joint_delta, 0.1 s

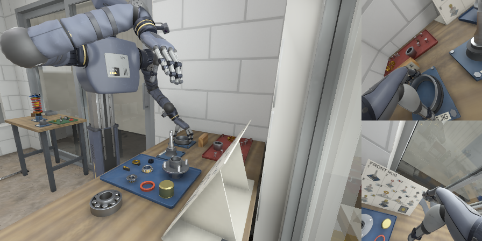R joints 82 31 -63 106 -126 99 -118, 567 -101 419, 0 0 -100, 100 0 0, 96, tips 15 -12 123, 21 106 124, 4 106 125, -13 107 122, -28 104 102. L joints -50 35 1 128 -8 -48 56, 258 342 34, 0 0 -100, -94 -33 0, 96, tips 14 9 124, 22 -102 125, 4 -102 125, -13 -97 122, -27 -96 107. Torso joints 819. Base. Camera 965 -471 426, -65 72 -24, 74 67 2

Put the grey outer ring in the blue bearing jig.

L500501500501502497499500t500502499i500497499m500497500r500497500l500497499 B500500500
